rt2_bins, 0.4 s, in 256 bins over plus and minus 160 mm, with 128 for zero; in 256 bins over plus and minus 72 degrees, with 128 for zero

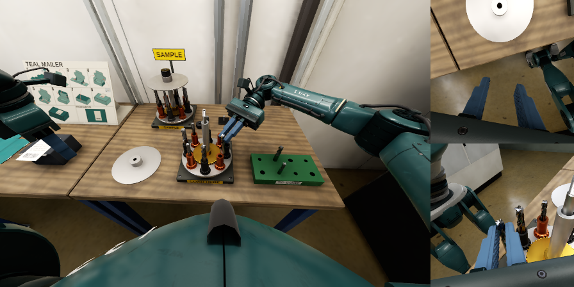R 423 -13 189, -66 61 -43, 68 74 0, 11. L 320 371 230, 0 0 -100, -50 -87 0, 36. Base. Camera 110 3 486, 69 3 -72, 4 -100 0

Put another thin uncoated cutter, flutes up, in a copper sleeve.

0 133 134 121 133 133 125 255 128 128 128 128 128 128 172 128 128 128
